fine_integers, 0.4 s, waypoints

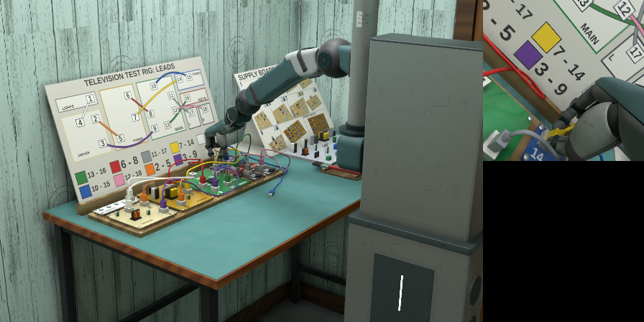R 172 779 53, 10 8 -99, 4 100 9, 1, tips 16 35 124, 19 57 126, 7 45 63. Base. Camera -1364 -518 698, 75 58 -31, 62 -79 0
17237,77861,5315,730,30406,1332,144,1576,3473,12423,1897,5737,12562,666,4498,6263,0,0,0

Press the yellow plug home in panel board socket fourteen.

17151,77799,5039,693,30411,1235,0,1678,4977,11923,1897,4346,11965,661,4476,6307,5,0,-4
